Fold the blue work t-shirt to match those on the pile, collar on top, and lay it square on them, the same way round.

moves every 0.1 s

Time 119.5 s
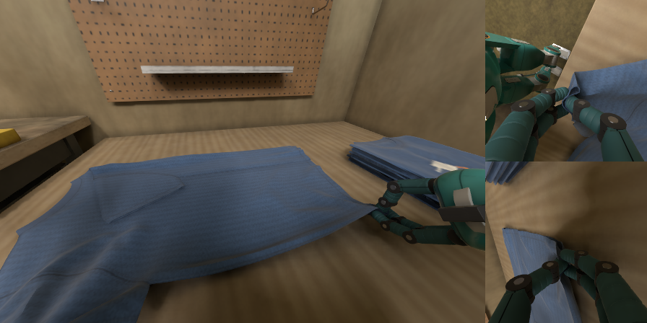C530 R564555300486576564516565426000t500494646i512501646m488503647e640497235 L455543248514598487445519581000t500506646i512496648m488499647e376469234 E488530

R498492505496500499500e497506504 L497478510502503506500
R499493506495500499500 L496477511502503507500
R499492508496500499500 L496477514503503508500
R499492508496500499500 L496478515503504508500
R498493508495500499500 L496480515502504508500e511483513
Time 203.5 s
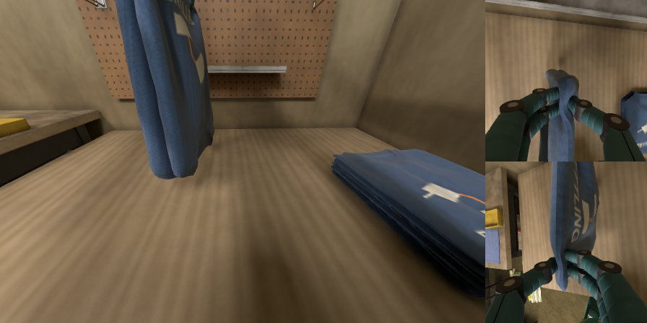C530 R474469318463590525593537504003t500484646i512504647m488505647e548454266 L470470366510596525599489504003t500508645i512487647m488489647e415441303 E522530

hold
hold
hold
hold
R503500500 L501500500500499500500
R506499501501498499500 L502499501500497499500
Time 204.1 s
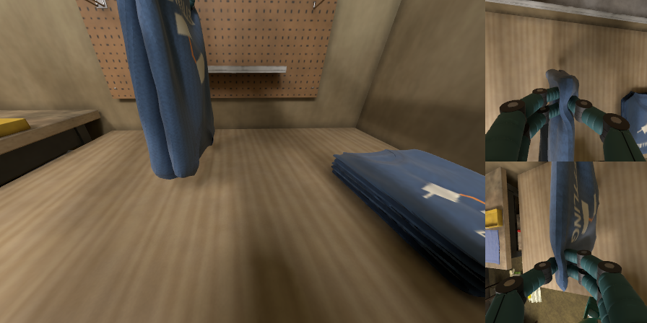C530 R475470319463590525593537504003t500484646i512504647m488505647e548454266 L470470366509596525599489505003t500508645i512487647m488489647e415441303 E522530

R511499502500495497500 L504498502500495498500
R515498503500493496500 L505498502500494497500
R518498503500492495500 L506498502500493496500
R519498504500492494500 L507498502500492496500
R520498505501492494500 L508497502499492496500
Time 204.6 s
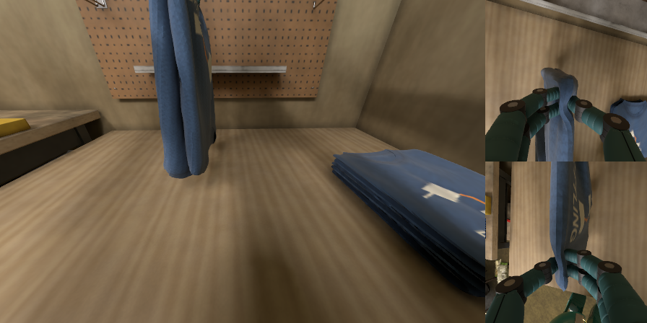C530 R483469320468593520594529517003t500484646i512504647m488505647e550452266 L473469367512596526597483517003t500508645i512487646m488489647e417441304 E522530

R520498505501491494500 L508497502499492495500
R521499505500491494500 L508498502500492495500
R520499505500491494500 L507498502500491496500
R519499506500491494500 L507498501499491496500
R519498506500491494500 L507498501499492496500e502496499
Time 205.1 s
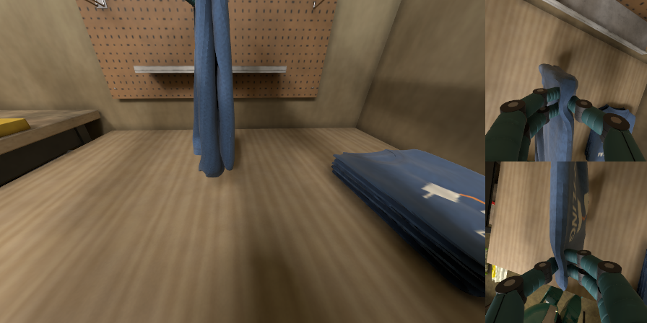C530 R494468323475596515593519533003t500484646i512504647m488505647e552449265 L478468368516595526591476533003t500508645i512487646m488490647e419441304 E522530

R519498506501491494500 L507499501500492496500
R519499506501491494500 L507499500500492495500
R519499506502492494500 L508499500501492495500
R519499506503492494500 L507499500501492495500
R519499507503492493500 L507499500501493495500
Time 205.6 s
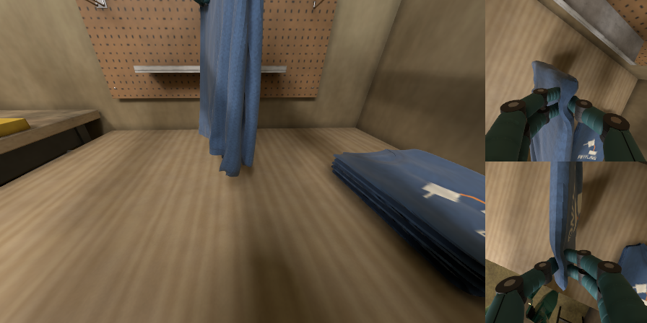C530 R505468327484598515588507548003t500485646i512504647m488505647e553446265 L482467369520593530583468545002t500508645i512488646m488490646e419440304 E522530

R518499507503492493500 L507499500502493495500
R518498507503492493500 L506500500502492495500
R519499508503492493500 L507500500501492495500
R519499509503492494500 L507499500501493496500m500526486
R518499509503493494500 L507499500502493496500
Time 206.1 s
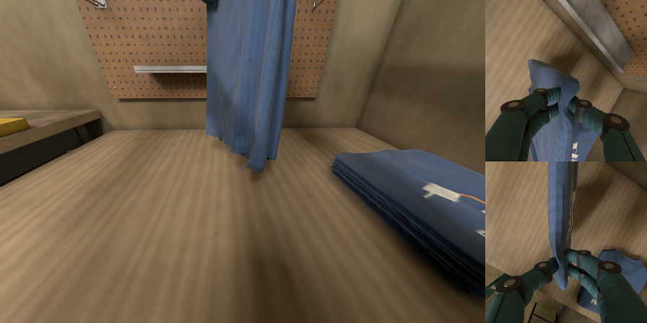C530 R515467331493598519580494560003t500485646i512504647m488505647e555443264 L486467369523590536573460555002t500508645i512488646m488490646e418441304 E522530

R517499508503493493500 L507499500502493495500
R517499508503492493500 L507500500502493495500
R517499509503492493500 L507500500502492495500
R518499509503492493500 L508499500501492495500
R517499509503492493500 L508499500501493495500
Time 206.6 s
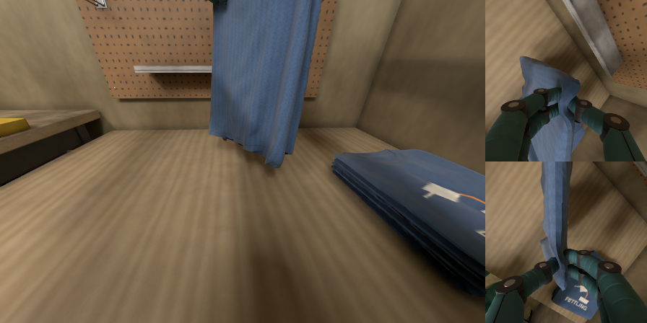C530 R525467336503597523569481570002t500485645i512504647m488505647e556442263 L490467369526587542561452563002t500508645i512488646m488490646e417442304 E522530

R517500509503492494500 L508499500502493495500
R516500509503492494500e506496498 L507500500502492495500
R516500509504492494500 L507500500502492496500
R516499509505493494500 L509500499503493496500
R516500509506493494500 L509500499504493497500
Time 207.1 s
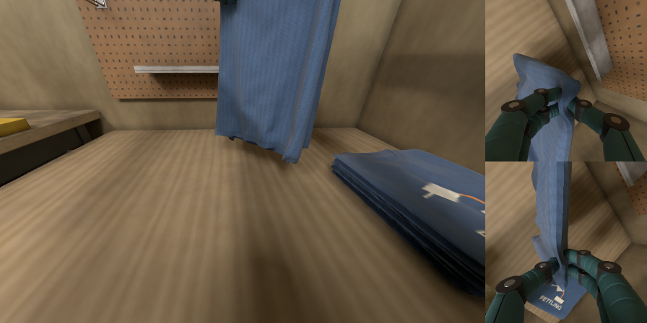C530 R534467341510594531555469577002t500485645i512504647m488505647e560441263 L494467369527583550548444568001t500508645i512489646m488490646e417442304 E522530

R516499509506493495500 L508500499504493497500
R515500509506493495500 L508499499503493497500
R515500509506494495500 L508499499503493496500
R515500509506493495500 L509500499504493496500
R515499510507493494500 L509500499504493497500
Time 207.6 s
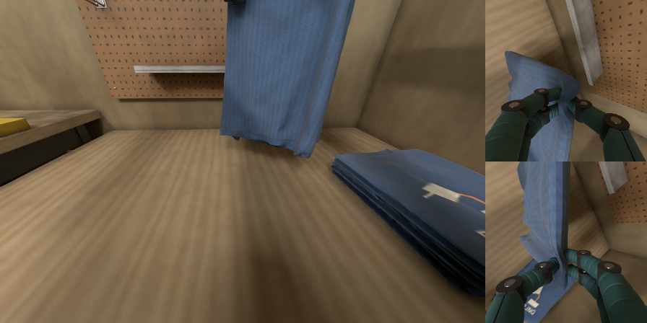C530 R542467347513589544541455579002t500485645i512504647m488505647e567443262 L499467369525577558535437569001t500508645i512489646m488490646e419442305 E522530

R514500510507493494500 L509500498504493497500
R515500510506493495500 L509499498504493497500
R514500510506493495500 L509500498504493497500
R514500511507494495500 L509500498503493497500
R514500511507493495500 L510500498503493496500
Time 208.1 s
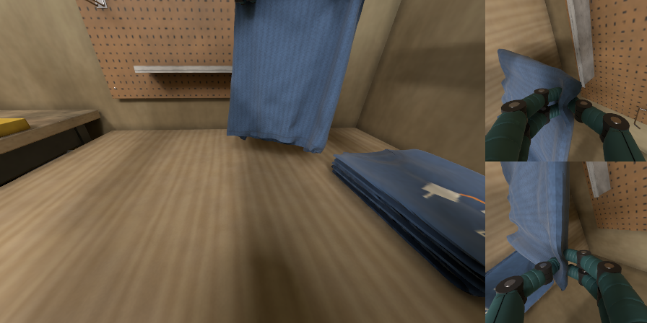C530 R550467353515581556527442577002t500486645i512504647m488505647e574446260 L504467368521572566523431568001t500508645i512489646m488491646e422442305 E522530

R515500511506493495500 L510499498504493496500
R514500511506493495500 L510500498504493497500
R514499511507493495500 L511500498504493497500
R514500511507493495500t500534480 L511500498504492498500
R515500511507494496500 L512500498504492498500
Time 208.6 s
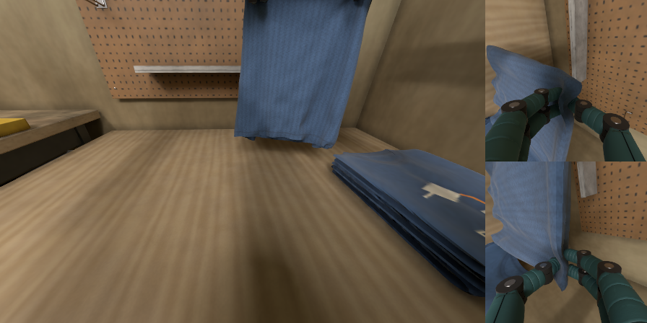C530 R557467359514573567511431572002t500486645i512504647m488505647e581449258 L510466367515566574510425565001t500508645i512489646m488491646e429442307 E522530

R515500511508494498500 L512500498505492498500
R514500512508493498500e515506494 L512500498506492499500
R514500512508493498500 L513500498505492499500
R514499512508493498500 L513499498505492499500
R514499512508493498500 L514499497506492499500
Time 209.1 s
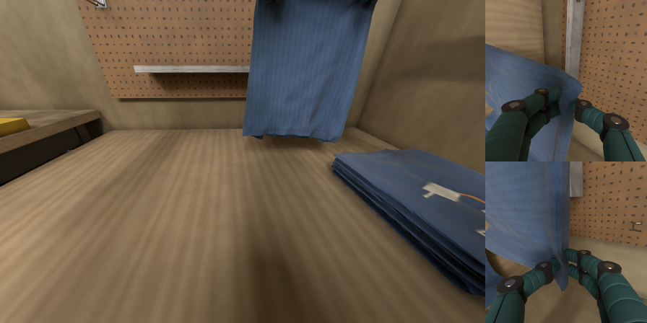C530 R565466366507562578500421562001t500486645i512504647m488506647e588453256 L517466366504558581500418558001t500508645i512489646m488491646e439442307 E522530

R514500513508493498500 L514500497505492499500
R514500513508493498500 L514500497505492499500
R512500512507494498500 L513500497505493499500
R511501510506495498500 L512500498504494499500
R508500508505496499500 L508500499503495499500
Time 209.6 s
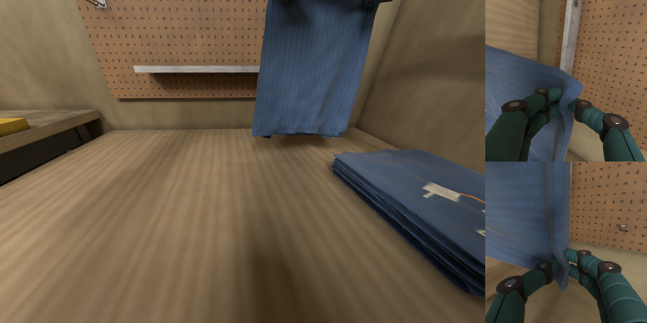C530 R571466373500551586491414551001t500486645i512504647m488506647e591458254 L524466365495551586491414550001t500508645i512489646m488491646e452442306 E522530

R506499505504497499500 L506500498502496499500
hold
R501500501
hold
hold
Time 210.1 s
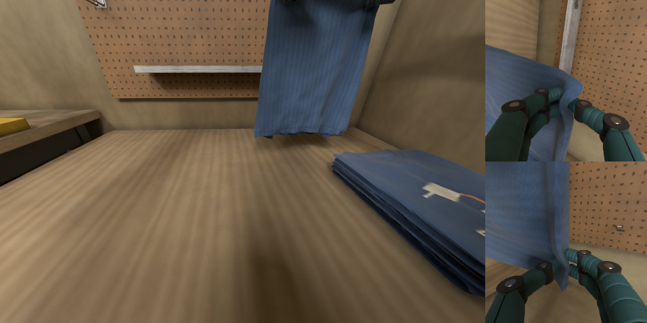C530 R572466374498549587490413549001t500486645i512504647m488506647e592459254 L525466365493550586490413549001t500508645i512489646m488491646e455442306 E522530

hold
hold
hold
hold
Re497510502
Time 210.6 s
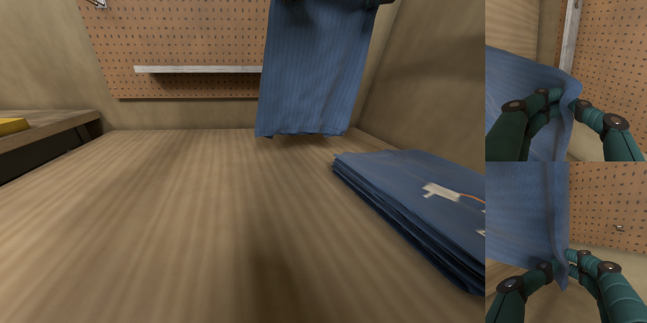C530 R572466374499549587490413549001t500487645i512504647m488506647e592459254 L525466365493550586490413549001t500508645i512489646m488491646e455442306 E522530

Re494518505
Re492521506
Re491520506
Re489519506
Re488518506
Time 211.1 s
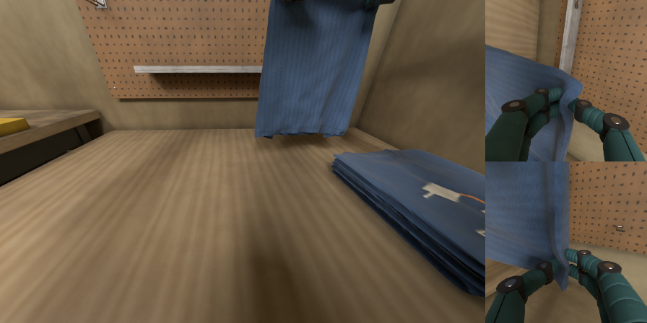C530 R572466374498549587490413549001t500487645i512504647m488506647e587469257 L525466365493550586490413549001t500508645i512489646m488491646e455442306 E522530

R500500500e487517506
Re486516506
Re484514506
Re483513506
Re482512505
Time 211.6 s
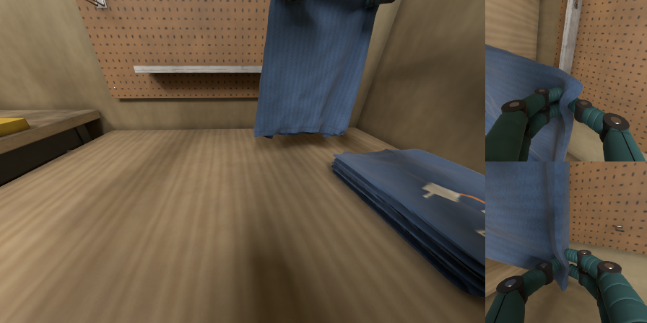C530 R572466374498549587490413549001t500487645i512504647m488506647e579477261 L525466365493550586490413549001t500508645i512489646m488491646e455442306 E522530

Re482511505
hold
hold
hold
hold
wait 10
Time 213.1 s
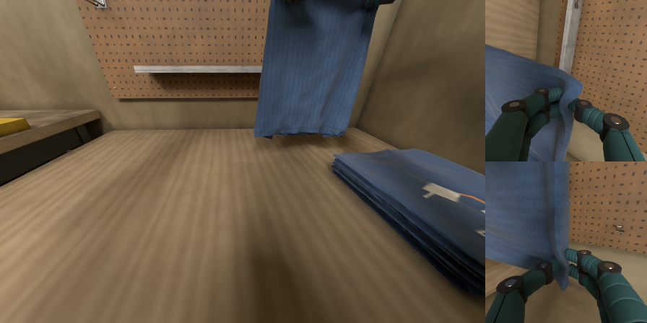C530 R572466374498549587490413549001t500487645i512505647m488506647e575480262 L525466365493550586490413549001t500508645i512489646m488491646e455442306 E522530

B502496499
B505489497
B509482494
B511476492
B513471491
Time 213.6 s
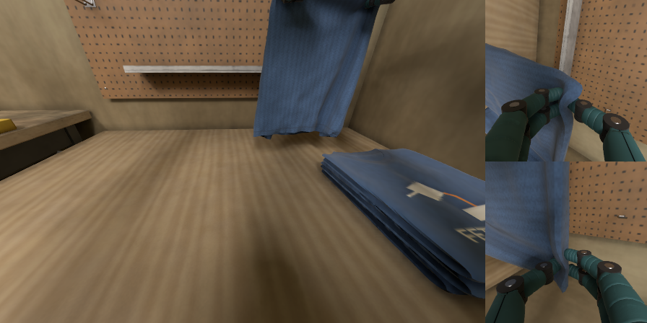C530 R572466374499549587490413549001t500487645i512505647m488506647e575480262 L525466365493550586490414549001t500508645i512489646m488491646e455442306 E522530

B515467490
B516466490
B516467490
B515469490
B513472491
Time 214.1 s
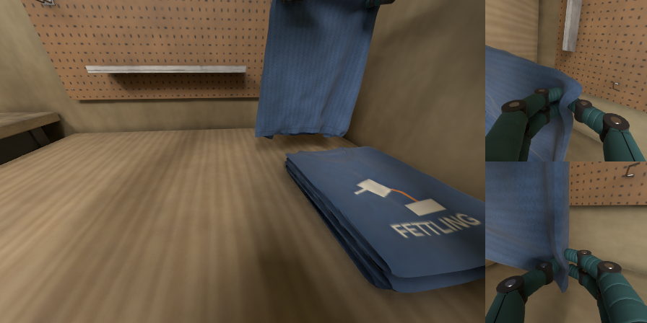C530 R572466374498549587490413549001t500487645i512505647m488506647e574480262 L525466365493550586490413549001t500508645i512489646m488491646e454442306 E522530

B511477493
B508483495
B505490496
R498500500
hold
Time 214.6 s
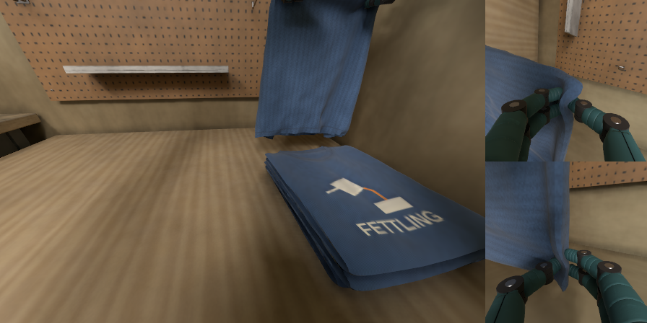C530 R572466374498549587490413549001t500487645i512505647m488506647e574480262 L525466365493550586490413549001t500508645i512489646m488491646e454442306 E522530

hold
hold
hold
hold
hold
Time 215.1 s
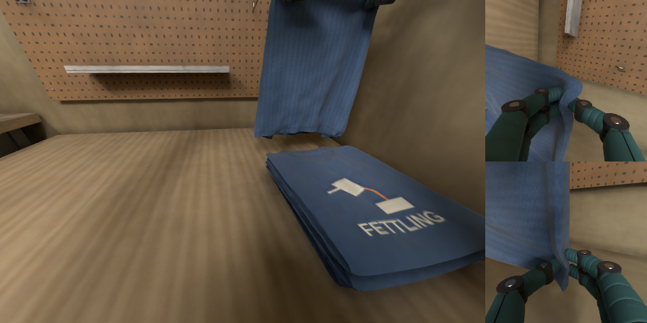C530 R572466374498549587490413549001t500487645i512505647m488506647e575480262 L525466365493550586490413549001t500508645i512489646m488491646e454442306 E522530

hold
L500500500
hold
hold
R500500500 E486498
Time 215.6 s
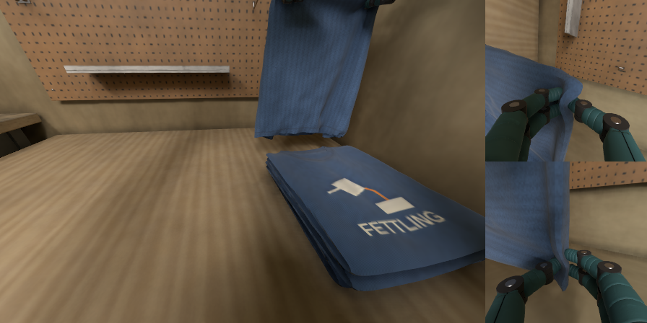C530 R572466374498549587490413549001t500487645i512505647m488506647e575480262 L525466365493550586490413549001t500508645i512489646m488491646e455442306 E522530

E459496
E428492
E408490
E408490
E430493
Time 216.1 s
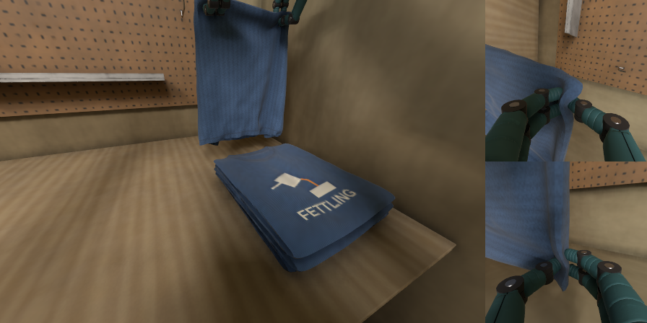C528 R518467389469549581474413543001t500487645i512505648m488506647e558481285 L477467365464550579474413543001t500508645i512489646m488491646e431443285 E502528

hold
hold
hold
hold
hold
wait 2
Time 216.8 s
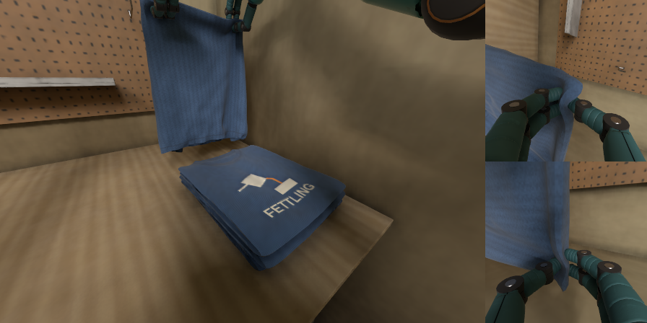C527 R495467390458549576469413539001t500487645i512505648m488506647e550481292 L458467360453550573468413539001t500508645i512489646m488491646e423444275 E494527

R499501502 L499500501
R499502504 L498502503
R498504507 L498504506
R497505508 L498506508
R498507508 L499507507
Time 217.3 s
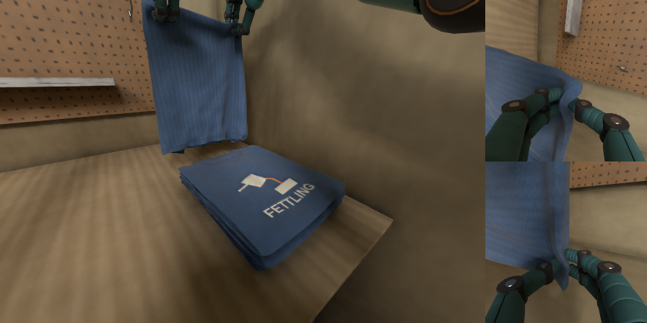C527 R494469392458549576468413539001t500487645i512505648m488506647e549480292 L457469362453550573468413539001t500508645i512489646m488491646e424445275 E494527

R499509506 L499509505
R500512503 L500511503
R501514502 L501513501
R502513501 L502513500
R503511499 L503511499
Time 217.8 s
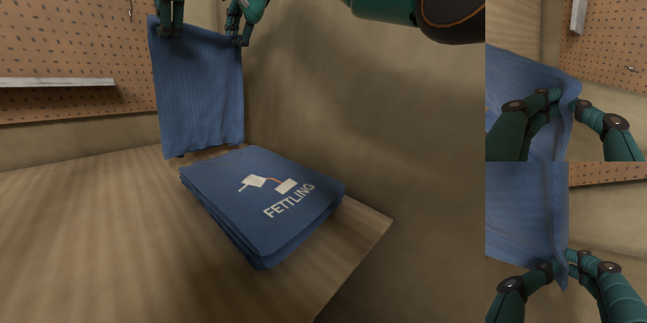C527 R494475394458549576468413539001t500487645i512505648m488506647e549482292 L457475364453550573468413539001t500508645i512489646m488491646e424448276 E494527

R504508497 L504508497
R506505495 L505505494
R508504491 L507503491
R509503489 L509503488
R510502488 L510502487
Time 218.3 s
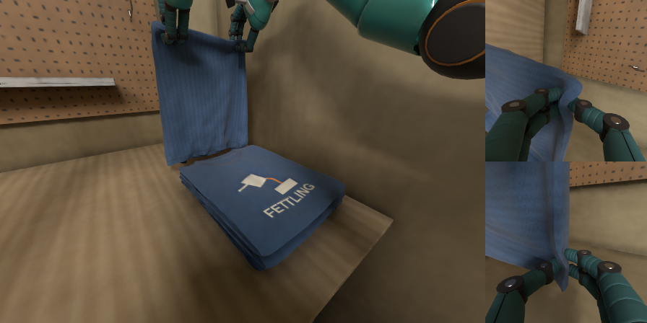C527 R497478390458549576468413539001t500487645i512505648m488506647e552489291 L460478360453550573468413539001t500508645i512489646m488491646e425449277 E494527

R510502488 L509502488
R510502489 L509502488
R509502490 L508502489
R508502490 L508501490
R508502490 L508501490
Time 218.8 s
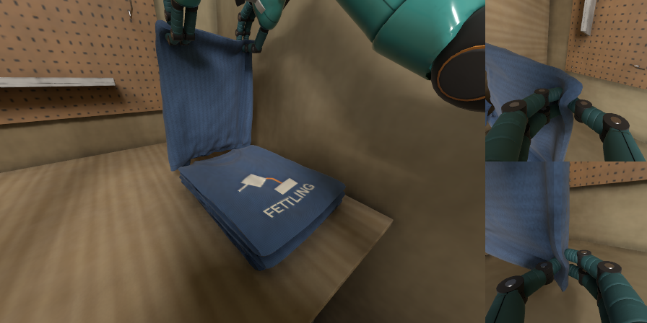C527 R502479384458549576469413538001t500487645i512505648m488506647e557496289 L465479354453550573468413539001t500508645i512489646m488491646e426449277 E494527

R508502491 L507501490e503495500
R507501493 L506501492e503492499
R505501494 L505500494e503492499
R503499496 L504500495e503493498
hold
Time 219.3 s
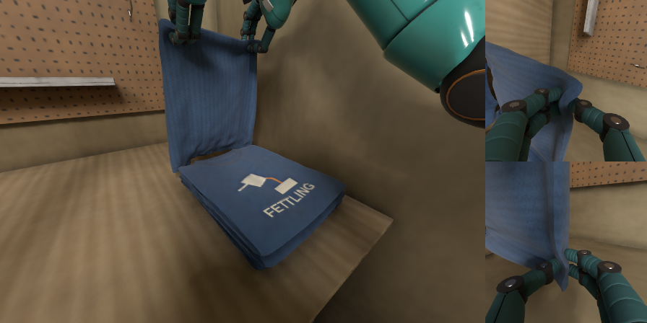C527 R505480381458549576469413539001t500487645i512505648m488506647e560499288 L468480350453550573468414539001t500508645i512489646m488491646e427446277 E494527

hold
R500502500
hold
hold
hold
hold
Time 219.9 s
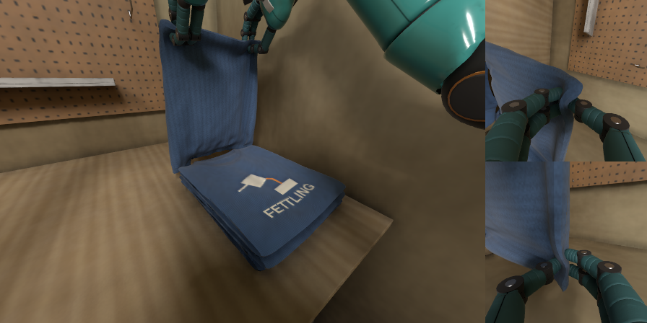C527 R505480380458549576469413539001t500487645i512505648m488506647e560499288 L469480350453550573468414539001t500508645i512489646m488491646e428446277 E494527

hold
hold
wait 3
R502501499 L501501498
R503502497500499499500 L502502497
R505504495 L504504495
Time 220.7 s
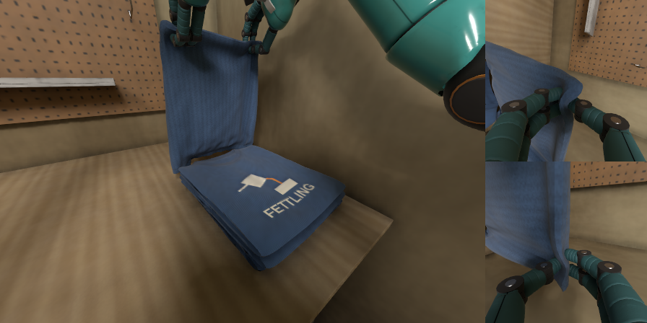C527 R506481380458550576468414538001t500487645i512505648m488506647e561500288 L469481349453550573468414539001t500508645i512489646m488491646e428446277 E494527

R506505493 L506505493
R507506492499500499500 L507506491499500500500
R508507492 L508507491e504496500
R508508491 L508507491499500499500e505491499
R508508491499500499500 L507507491e505494499
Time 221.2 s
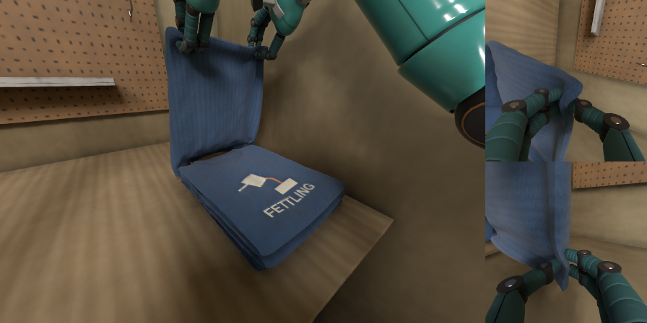C527 R510485375458551575467414540001t500487645i512505648m488506647e564505286 L473484345454551572467414540001t500508645i512489646m488491646e430445277 E494527

R508507491 L507507490
R508507491 L507508490
R508510491499500499500 L507510491499500499500e505498501
R507508491 L507508491499500499500e506491499
R507508491499500499500 L507507490499500499500e506494499
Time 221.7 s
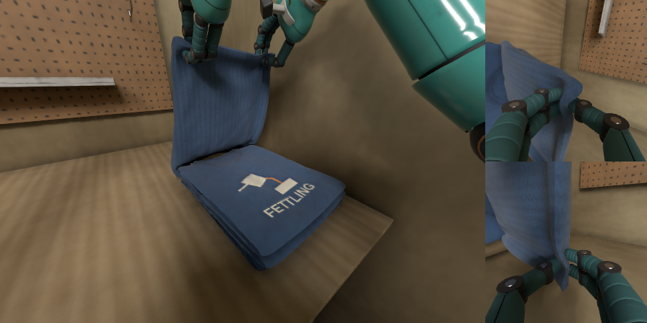C527 R514489370459553574466415541001t500487645i512505648m488506647e568510283 L477489340455553572467415541001t500508645i512489646m488491646e433443277 E494527

R507507491 L507508490499500499500
R507509492499500499500 L507509491499500499500
R507510492 L507509491499500499500e506498501
R507509492499500499500 L507508491499500499500e508492499
R507509491499500499500 L506508491e507495499
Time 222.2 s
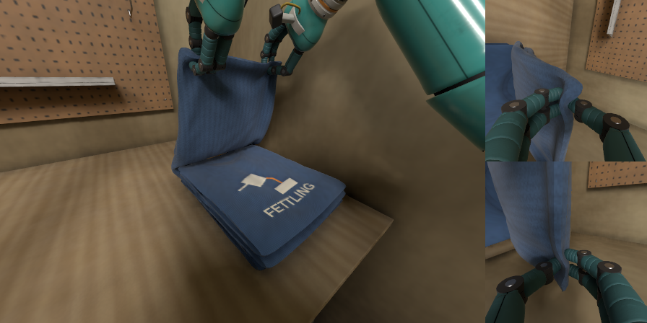C527 R518494365460555574464417542001t500487645i512505648m488506647e572514280 L481494335456555571466416543001t500508645i512489646m488491646e436442277 E494527

R507508491499500499500 L506508491499500499500e506500500
R507510492 L506510491
R506509493499500499500 L506509492499499499500
R505507494 L505508494e506498500
R504505495 L503505495499500499500e505493498
